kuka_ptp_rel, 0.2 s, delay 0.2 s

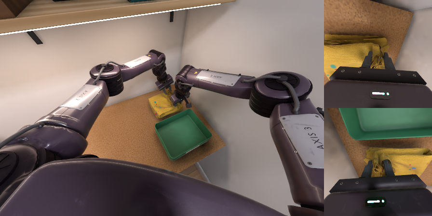R joints 92 0 -115 63 -59 3 113, 594 34 92, 22 6 -97, -67 73 -11, 32. L joints 81 14 -94 37 -65 9 -23, 686 123 93, 17 -25 -95, 65 -70 30, 33. Torso joints 744. Base. Camera 129 20 666, 57 15 -81, 26 -97 0

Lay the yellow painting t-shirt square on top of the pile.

R: PTP_REL {A1 0.08, A2 0.07, A3 -0.15, A4 0.20, A5 -0.01, A6 -0.41, A7 -0.01}
R: GRIP(32.9)
L: PTP_REL {A1 -0.21, A2 0.40, A3 0.36, A4 0.77, A5 0.60, A6 -0.45, A7 0.16}
L: GRIP(32.9)
